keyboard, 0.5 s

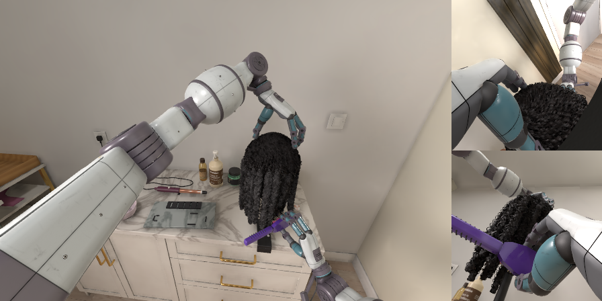R 230 613 525, -51 3 86, 0 -100 3, 53, tips 20 19 153, 30 93 154, 5 93 154. L 179 289 619, -1 100 1, -90 -1 43, 119, tips 21 16 150, 30 -125 155, 5 -131 154. Base. Head 6 29. Camera 751, 0 48 88, 100 0 0

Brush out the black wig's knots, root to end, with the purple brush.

R> d30 f14 s57 k6 e1 l3 x15 index 0 0 1 L> q2 x11
